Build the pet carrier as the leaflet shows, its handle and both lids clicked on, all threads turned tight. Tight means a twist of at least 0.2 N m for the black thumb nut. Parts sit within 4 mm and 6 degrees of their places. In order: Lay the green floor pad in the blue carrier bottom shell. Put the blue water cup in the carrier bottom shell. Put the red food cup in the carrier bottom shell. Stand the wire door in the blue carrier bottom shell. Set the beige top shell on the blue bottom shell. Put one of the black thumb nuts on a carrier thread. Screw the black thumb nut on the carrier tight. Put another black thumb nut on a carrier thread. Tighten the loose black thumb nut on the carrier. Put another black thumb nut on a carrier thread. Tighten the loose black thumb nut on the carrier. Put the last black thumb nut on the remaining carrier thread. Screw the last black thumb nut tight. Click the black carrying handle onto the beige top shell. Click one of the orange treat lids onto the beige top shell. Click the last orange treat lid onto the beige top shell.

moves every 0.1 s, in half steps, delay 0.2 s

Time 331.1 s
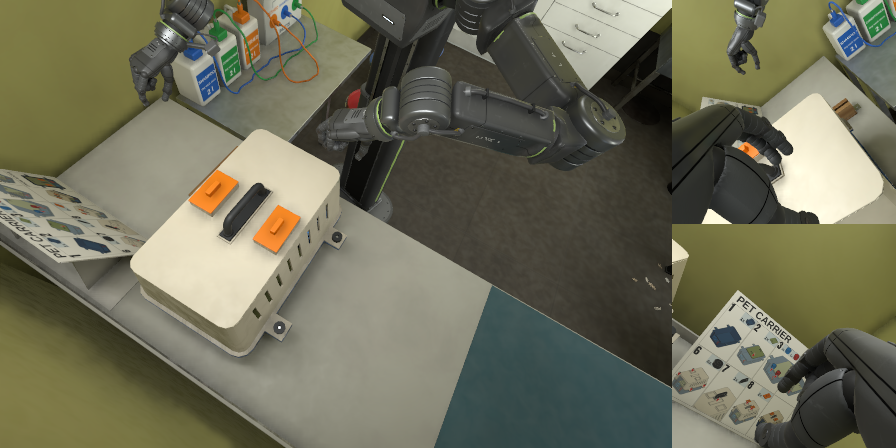C563 R418640390480595476439469427018t512518605i512561605m506537562r492534555l482533550e431604494 L517620350499600503591502458050t512492604i520429606m506429605r491466555l482467550e610591344

done
